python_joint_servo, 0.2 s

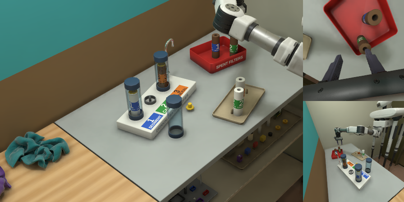R joints -15 107 96 80 72 87 -118, 777 -251 1023, 1 -1 -100, 82 -57 1, 54. Torso joints 666. Base. Camera -278 1194 1949, 61 -53 -59, -70 -71 -8
arm.servo_j([-0.265, 1.873, 1.672, 1.388, 1.260, 1.521, -2.068])
arm.gripper.move(0.054)
torso.move(0.666)
base.move(0.000, 0.000, 0.000)

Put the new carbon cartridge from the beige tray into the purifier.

arm.servo_j([-0.415, 1.903, 1.633, 1.593, 1.245, 1.496, -2.211])
torso.move(0.665)
